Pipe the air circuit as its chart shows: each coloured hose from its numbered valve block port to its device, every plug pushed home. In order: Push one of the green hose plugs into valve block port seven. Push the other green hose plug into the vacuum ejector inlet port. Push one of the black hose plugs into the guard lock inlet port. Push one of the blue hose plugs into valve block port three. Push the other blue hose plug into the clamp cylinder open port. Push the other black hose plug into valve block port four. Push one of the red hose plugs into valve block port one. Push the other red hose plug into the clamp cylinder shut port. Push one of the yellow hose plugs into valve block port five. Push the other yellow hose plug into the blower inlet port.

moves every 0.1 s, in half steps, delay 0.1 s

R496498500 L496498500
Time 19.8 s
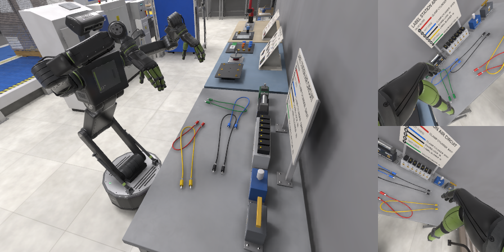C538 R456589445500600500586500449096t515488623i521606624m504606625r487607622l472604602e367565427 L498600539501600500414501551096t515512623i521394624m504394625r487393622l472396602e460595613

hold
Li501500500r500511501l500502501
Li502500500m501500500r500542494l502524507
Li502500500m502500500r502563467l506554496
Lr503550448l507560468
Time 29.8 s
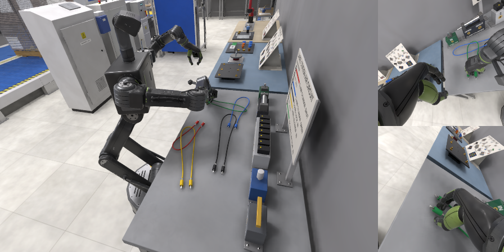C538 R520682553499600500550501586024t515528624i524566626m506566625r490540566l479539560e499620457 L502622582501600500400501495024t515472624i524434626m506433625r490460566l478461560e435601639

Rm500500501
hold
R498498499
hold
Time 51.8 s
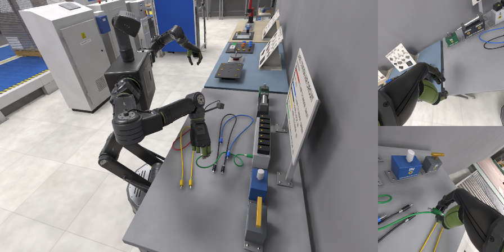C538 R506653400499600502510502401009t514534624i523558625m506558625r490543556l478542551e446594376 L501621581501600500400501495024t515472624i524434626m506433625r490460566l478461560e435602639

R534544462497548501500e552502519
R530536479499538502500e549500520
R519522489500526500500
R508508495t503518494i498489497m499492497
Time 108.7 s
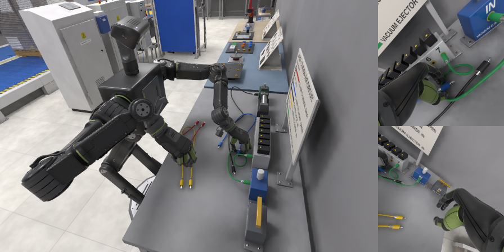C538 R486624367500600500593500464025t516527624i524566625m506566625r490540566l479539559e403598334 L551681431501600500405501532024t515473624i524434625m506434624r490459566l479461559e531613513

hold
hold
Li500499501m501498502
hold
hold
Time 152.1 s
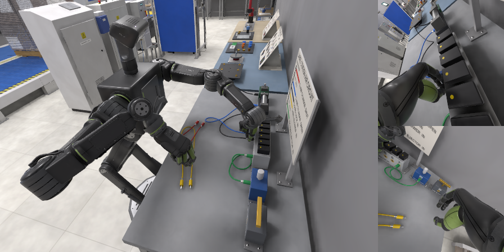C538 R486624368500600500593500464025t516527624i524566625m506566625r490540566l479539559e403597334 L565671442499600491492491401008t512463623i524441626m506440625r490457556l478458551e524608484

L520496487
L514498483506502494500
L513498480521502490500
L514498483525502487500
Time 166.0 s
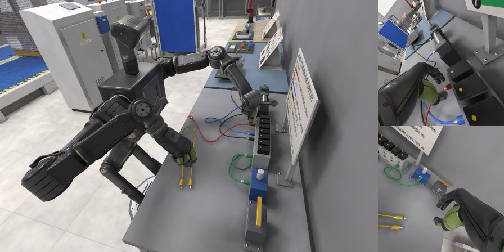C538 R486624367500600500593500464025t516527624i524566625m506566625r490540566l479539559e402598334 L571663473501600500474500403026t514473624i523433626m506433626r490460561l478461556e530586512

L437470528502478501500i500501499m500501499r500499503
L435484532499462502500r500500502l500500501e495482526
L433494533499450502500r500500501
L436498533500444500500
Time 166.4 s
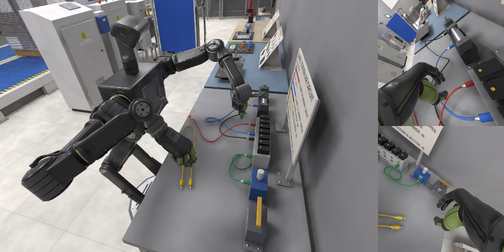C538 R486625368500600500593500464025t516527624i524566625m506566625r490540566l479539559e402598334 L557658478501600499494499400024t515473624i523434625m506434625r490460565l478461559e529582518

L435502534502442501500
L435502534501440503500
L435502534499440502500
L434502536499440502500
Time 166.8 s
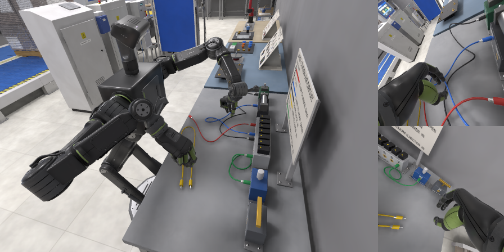C538 R486625367500600500593500464025t516527624i524566625m506566625r490540566l479539559e402598334 L545658484501600500531500405024t515473624i523434625m506434625r490460566l478461559e528583524

L435502534499440502500
L435502534502440501500
L435502534502440501500e484498559
L435502534499440502500e478498567
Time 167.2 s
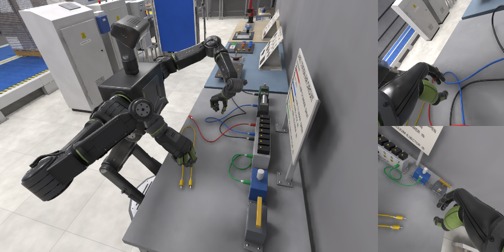C538 R486624368500600500593500464025t516527624i524566625m506566625r490540566l479539559e402598334 L531659491501600500569499427024t515473624i523434625m506434625r490460566l478461559e526584536

L435500534499440502500
L437502536499440502500
L436502533499442502500
L435502534499442502500e451532592
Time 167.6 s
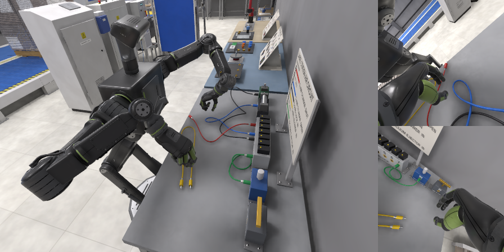C538 R486624368500600500593500464025t516527624i524566625m506566625r490540566l479539559e402597334 L515660499501600500595499470024t515473624i523434625m506434625r490460566l478461559e518585556

L435500534500442500500
L435500534500442500500
L436500533499442502500e419544586
L437502531499442502500e406554587
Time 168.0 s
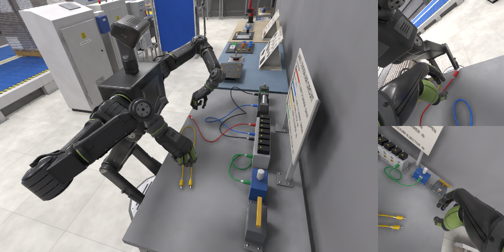C538 R486624368500600500593500464025t516527624i524566625m506566625r490540566l479539559e402597334 L503660506501600500600499508024t515473624i523434625m506434625r490460566l478461559e508590571

L446508529502452501500
L459512523502462501500
L475514513499476502500
L488510504500490500500
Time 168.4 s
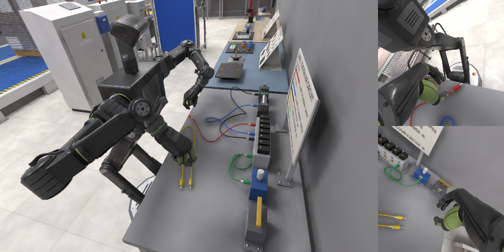C538 R486624368500600500593500464025t516527624i524566625m506566625r490540566l479539559e402597334 L492662512501600500590499544024t515473624i523434625m506434625r490460566l478461559e489600586

L496506502500498500500
hold
hold
hold
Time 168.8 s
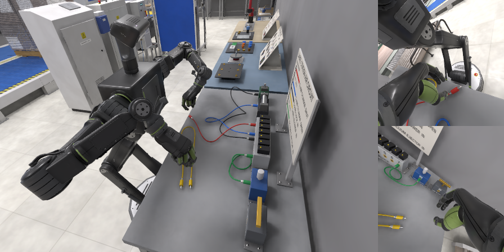C538 R486624368500600500593500464025t516527624i524566625m506566625r490540566l479539559e402597334 L490664512501600499588500548024t515473624i523434625m506434625r490460566l478461559e486602588

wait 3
L499500497
L500500496
hold
hold
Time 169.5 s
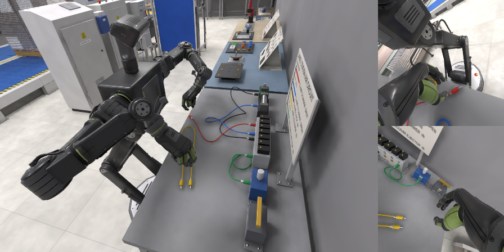C538 R486624368500600500593500464025t516527624i524566625m506566625r490540566l479539559e402597334 L490664512501600499588500548024t515473624i523434625m506434625r490460566l478461559e487601588

hold
L501508503500498500500
L501520503
L502536501500496500500
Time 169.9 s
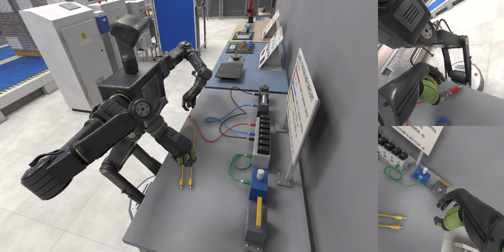C538 R486624368500600500593500464025t516527624i524566625m506566625r490540566l479539559e402597334 L490665512500600499587500549024t515473624i523434625m506434625r490460566l478461559e486602588

L502548501501496498500
L502550501e511510498
L502548501498498499500e510512495
Re501502498 L500540500e508514495
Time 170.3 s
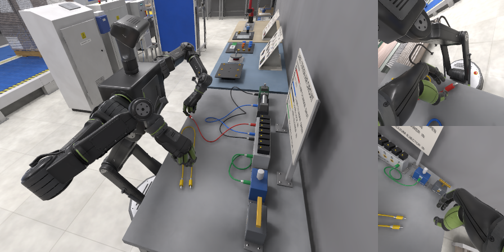C538 R486625368500600500593500464025t516527624i524566625m506566625r490540566l479539559e403598334 L491677512501600500586499551024t515473624i523434625m506434625r490460566l478461559e489604586

L500528500
L500518500
L500508500
hold
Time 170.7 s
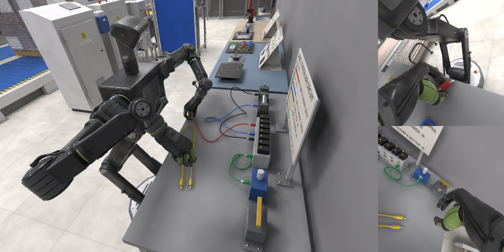C538 R486624368500600500593500464025t516527624i524566625m506566625r490540566l479539559e403598334 L491681512501600499586499551024t515473624i523434625m506434625r490460566l478461559e490605586

hold
hold
L500500500
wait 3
L499498502t500496500i500503500m500504500
L496498502
Lt500496500i500503500m500504500
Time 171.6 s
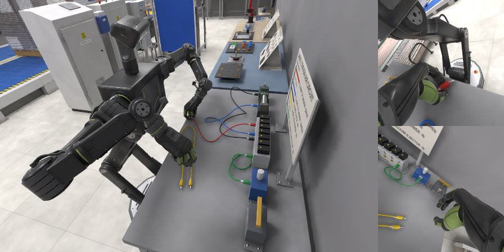C538 R486624368500600500593500464025t516527624i524566625m506566625r490540566l479539559e403598334 L491682512501600499586499551020t515471624i523435625m506436625r490460566l478461559e490605586

Lt500497500i500503500m500504500
Lt500497500i500503500m500504500
Lt500496500i500503500m500505500
Lt500501500i500504500m500499500
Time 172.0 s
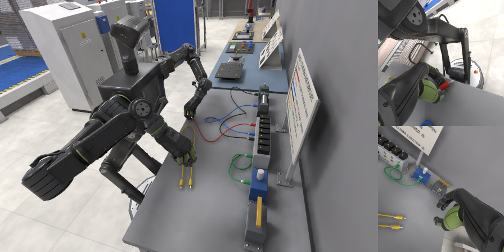C538 R486624368500600500593500464025t516527624i524566625m506566625r490540566l479539559e403598334 L491682512501600499586499551014t515468624i523439625m506440626r490460566l478461559e490605586

hold
Lt501491498i500502499m500505498
Lt502481494i499505498m500510496r500500497l501499498
L500492500t503475491i498508497m499512495
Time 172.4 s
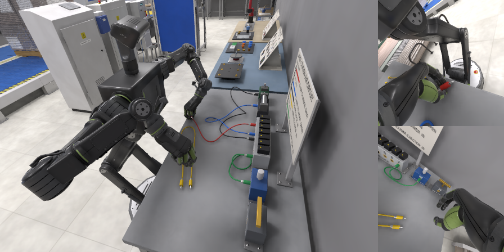C538 R486624368500600500593500464025t516527624i524566625m506566625r490540566l479539559e403598334 L491682512501600499586499551012t515468624i524440625m506441625r490460566l478461559e490605586

L500480500i498509496m499511495r500500497l501499497
L501456498t502479492i498510496r500500497
L504436498l500500498
L507422497500506500500r500500497l500500498
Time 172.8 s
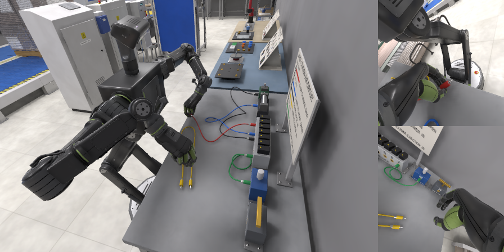C538 R486624368500600500593500464025t516527624i524566625m506566625r490540566l479539559e403598334 L491673512501600499586499551010t516466624i523440625m506441625r490460561l479460555e487604587

L513420499502512501500
L527440498502526501500t501479492m500512495r500499497l500499498
L544466495500540500500
L556488493500552500500r500499498l500499498
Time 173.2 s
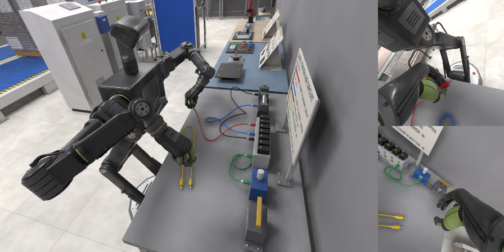C538 R486624368500600500593500464025t516527624i524566625m506566625r490540566l479539559e403598334 L495661512501600499593499538010t516466624i523440625m506441625r490459558l479459553e490602586

L561502494502558501500
L563506495500560500500
L561506494501558498500r499499499l500500499
L561506494501558498500e557484437
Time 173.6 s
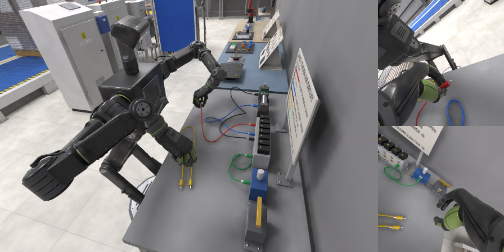C538 R486624368500600500593500464025t516527624i524566625m506566625r490540566l479539559e403598334 L509661510500600499600499496010t516466624i523440625m506441626r490459557l478459552e506598574

L562506497501560498500
L562506497501560498500
L560506496500560500500
L560506496500558500500
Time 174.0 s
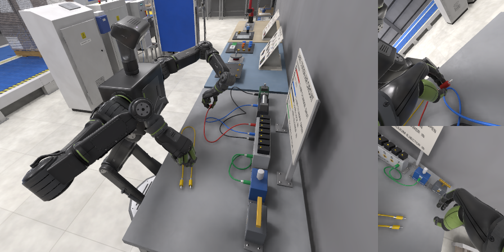C538 R486624368500600500593500464025t516527624i524566625m506566625r490540566l479539559e403598334 L522663509500600500588499452010t516466624i523440625m506441626r490458556l478459551e517596562

L560506496499558497500e526480452
L560506496499558497500e521474456
L562506497499560497500e517478459
L562506497501560498500e514476459
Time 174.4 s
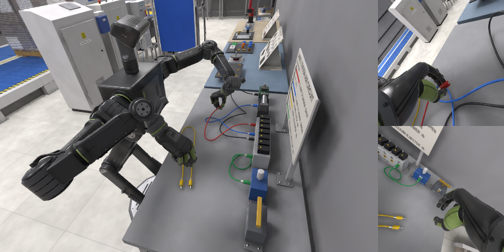C538 R486624368500600500593500464025t516527624i524566625m506566625r490540566l479539559e403597334 L536664508500600499559499419010t516466624i523440625m506441626r490458556l478459551e522593551

L562504497501560498500e511480469
L562506497499560497500e507488478
L560508498498558499500
L562506497498560499500
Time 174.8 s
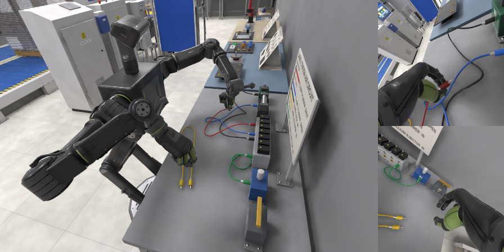C538 R486625368500600500593500464025t516527624i524566625m506566625r490540566l479539559e402597334 L550666507501600500517500402010t516466624i523440625m506441626r490458556l478459551e525589544

L562506497499558497500
L564510493499550497500t500480493m499512494r500499499
L564514489498540499500
L564516486498524499500
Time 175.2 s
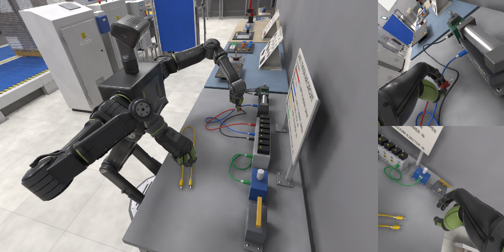C538 R486624368500600500593500464025t516527624i524566625m506566625r490540566l479539559e402598334 L566668505500600500475500403010t515466624i523440625m506441625r490457556l478459551e526590541

L556516486499512497500
L541510488
L523506493
L511500498
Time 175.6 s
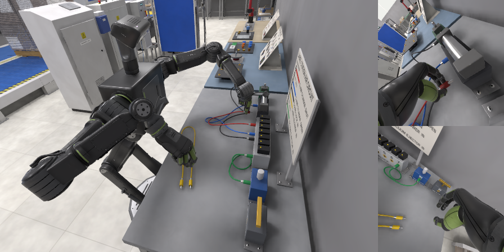C538 R486625368500600500593500464025t516527624i524566625m506566625r490540566l479539559e402598334 L575671503501600500470500405010t515466624i523440625m506441625r490457556l478459551e528592537

hold
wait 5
L498498503
hold
L498498503
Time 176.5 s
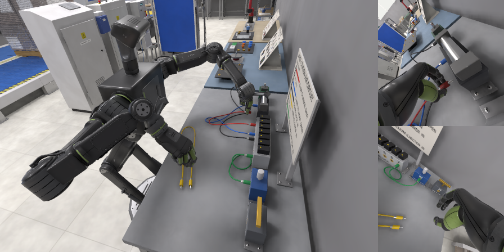C538 R486624368500600500593500464025t516527624i524566625m506566625r490540566l479539559e402598334 L576671502501600500470500405010t515466624i523440625m506441625r490457556l478459551e528592536

hold
hold
L509496497501500506500
L519494493503500509500t499480492i499509497m500512494
L519496493
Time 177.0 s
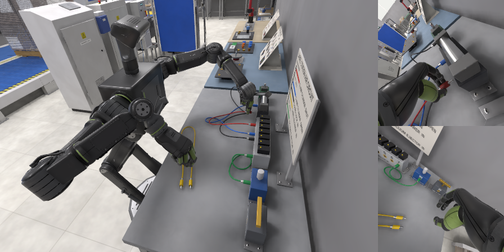C538 R486624368500600500593500464025t516527624i524566625m506566625r490540566l479539559e402598334 L577671502499600500470500405010t515466624i523440625m506441625r490457556l478459551e528593535

L511498498
L507498500
L507498500
L508498498
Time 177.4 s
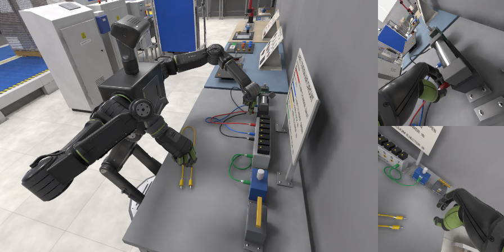C538 R486625368500600500593500464025t516527624i524566625m506566625r490540566l479539559e402598334 L580671501497600501470500405010t515466624i523441625m506441625r490457556l478459551e529593531

L507498497
L507498497
hold
L504498498
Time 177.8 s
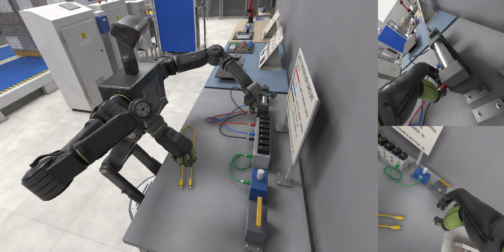C538 R486624368500600500593500464025t516527624i524566625m506566625r490540566l479539559e402598334 L581671501497600501470500405010t514466624i523441625m506441625r490457556l478459551e530594530

hold
Lt502480492m499513493
hold
Lt502475490i499511496m499515492
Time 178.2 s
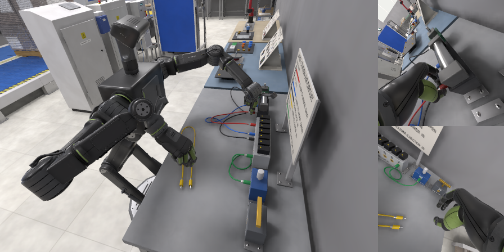C538 R486624368500600500593500464025t516527624i524566625m506566625r490540566l479539559e403597334 L582671501497600501470500405010t514466624i523441625m506441625r490457556l478459551e530594530

L508496495498502496500t505462480i497518492m498521487r500500501
L513496494497502493500t506459477i497520491m498523486
L514496493493500493500t506458477
L515496491489500495500m497523486r500500499
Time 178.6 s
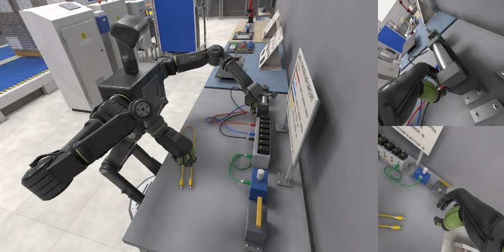C538 R486624368500600500593500464025t516527624i524566625m506566625r490540566l479539559e403597334 L583671500499600500470500405009t515465624i524441625m507442625r490457557l478459551e530594530

L516496489483502496500
L518496487482502498500
L519496486485502498500t508458475m498522488
L519496481
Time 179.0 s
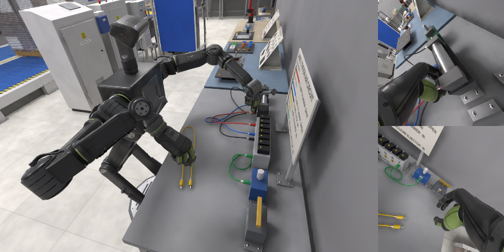C538 R486624368500600500593500464025t516527624i524566625m506566625r490540566l479539559e403598334 L584671500500599490471490405009t514465624i526441625m507441625r490457556l478459551e529595533

L514496478508502495500
L513496475521504490500
L514496478526504488500
L515496484523504491500
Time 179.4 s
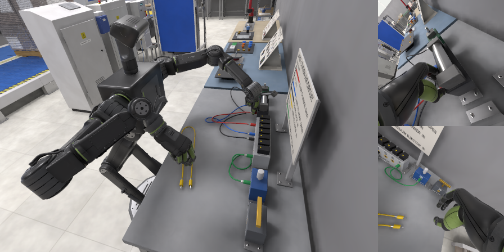C538 R486624368500600500593500464025t516527624i524566625m506566625r490540566l479539559e403598334 L584671499504600503472504404009t513463623i526440625m506440626r490457556l478459551e530595527

L516496489508504495500
L518496495493506500500
L517496496490506501500
hold
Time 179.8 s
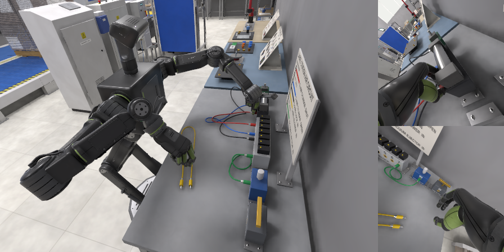C538 R485624368500600500593500464025t516527624i524566625m506566625r490540566l479539559e402597334 L584671499504600504471505404009t513464623i526440625m506440626r490457556l478459551e530595527

hold
L508498498494502501500t505468484i495516493m499519490
L499498502492502505500t502488496i498506498m500507497
L496498502494504506500t500501500i501499500m502499500
